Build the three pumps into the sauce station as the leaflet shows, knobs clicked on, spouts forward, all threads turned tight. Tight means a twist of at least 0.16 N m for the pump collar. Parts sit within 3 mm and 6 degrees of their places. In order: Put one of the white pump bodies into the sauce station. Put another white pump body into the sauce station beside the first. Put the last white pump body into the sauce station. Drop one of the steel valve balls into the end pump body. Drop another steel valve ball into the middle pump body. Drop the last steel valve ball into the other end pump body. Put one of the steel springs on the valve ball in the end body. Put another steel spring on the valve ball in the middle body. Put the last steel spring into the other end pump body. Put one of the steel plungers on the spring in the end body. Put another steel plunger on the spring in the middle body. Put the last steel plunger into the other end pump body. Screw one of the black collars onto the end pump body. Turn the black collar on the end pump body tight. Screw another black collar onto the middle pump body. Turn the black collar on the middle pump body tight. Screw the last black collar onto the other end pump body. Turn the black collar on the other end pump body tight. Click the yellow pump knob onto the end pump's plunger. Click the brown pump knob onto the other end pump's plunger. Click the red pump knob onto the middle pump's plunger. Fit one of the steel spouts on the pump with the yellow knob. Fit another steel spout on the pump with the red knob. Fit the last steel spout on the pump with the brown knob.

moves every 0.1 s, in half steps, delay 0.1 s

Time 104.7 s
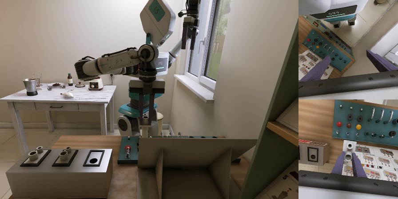C519 R498573391500600501600500505025e434528421 L565501505500600500560500580128e584469569

R403498451498502501500
R403500449
R403500451
R405502452
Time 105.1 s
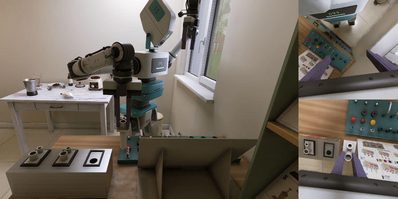C519 R476573380500600500600500504025e424529427 L565501506500600500560500580128e584469569

R409504453
R421506460
R440506469
R460506480
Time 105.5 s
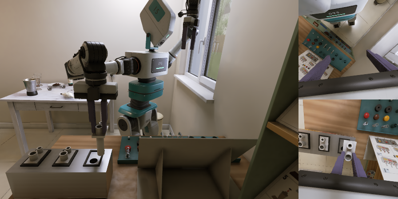C519 R458574371500600500600500504025e419530431 L565501505500600500560500580128e584469569

R476504488500502500500
hold
R499500498
R500500500
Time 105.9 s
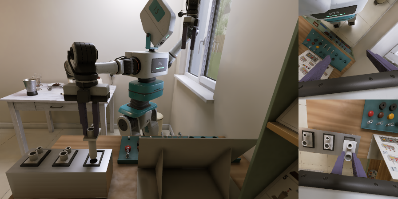C519 R453575369500600500600500503025e418530431 L565501505500600500560500580128e584468569

hold
hold
R500510500
R500522500
R500532500
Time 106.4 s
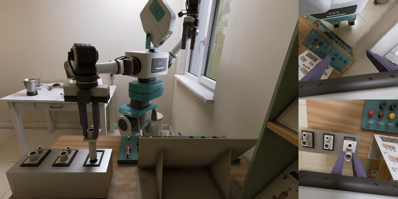C519 R453577369500600500600500503025e418530431 L565501506500600500560500580128e584468569

R500536498
R500550498
R500564500e492508506 Le500498500
R500564502
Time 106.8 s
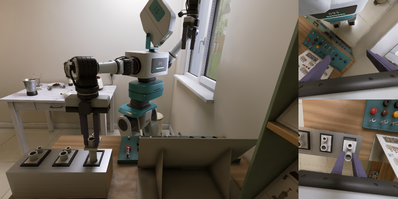C519 R453586368500600500600500503025e417530432 L565501506500600500560500580128e584468569

R502552500
R500538500
R500522500
R500510500
